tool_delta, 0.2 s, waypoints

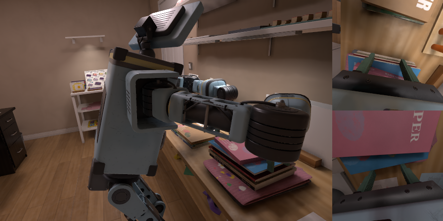R 372 422 579, 2 100 -4, 92 0 39, 70. L 258 422 850, -2 100 5, 92 0 39, 70. Base. Camera 535, -2 31 95, 100 7 0

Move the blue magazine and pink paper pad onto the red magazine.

R505500516500503500501 L483498514499495501500 B500500500
